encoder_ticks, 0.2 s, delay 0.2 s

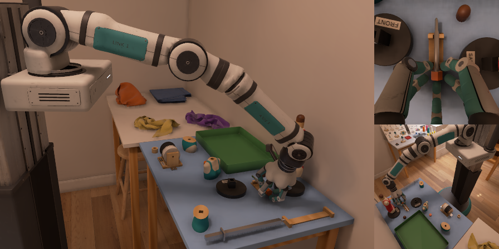R joints 4 94 37 29 62 17, 709 64 27, -13 44 -89, 76 -53 -37, 33, tips 0 -25 147, 23 -7 146, 14 20 147, -14 20 146, -24 -8 146. Torso joints 833. Base. Camera 370 -829 615, 5 93 -36, 100 -4 2
2093,3115,2472,2377,2754,2247,33,0,-25,147,23,-7,146,14,20,147,-14,20,146,-24,-8,146,833,0,0,2048

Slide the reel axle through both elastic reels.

2093,3115,2473,2377,2753,2246,18,0,-15,147,17,-5,147,10,14,147,-10,14,147,-16,-5,147,833,0,0,2048
